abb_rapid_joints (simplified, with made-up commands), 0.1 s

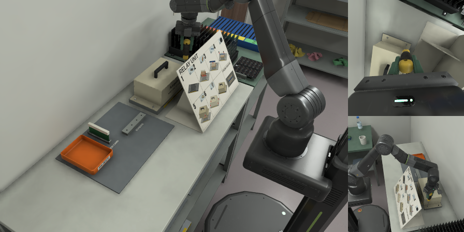R joints 19 51 59 0 70 46, 630 -262 199, -1 1 -100, -91 -42 0, 31. Torso joints 527. Base. Camera 74 901 934, 34 -66 -68, -87 -50 5
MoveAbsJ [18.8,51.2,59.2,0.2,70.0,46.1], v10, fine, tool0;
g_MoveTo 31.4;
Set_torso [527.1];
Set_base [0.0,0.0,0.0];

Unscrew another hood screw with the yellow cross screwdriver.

MoveAbsJ [18.7,51.0,59.7,-0.1,69.5,72.8], v20, fine, tool0;
g_MoveTo 22.0;
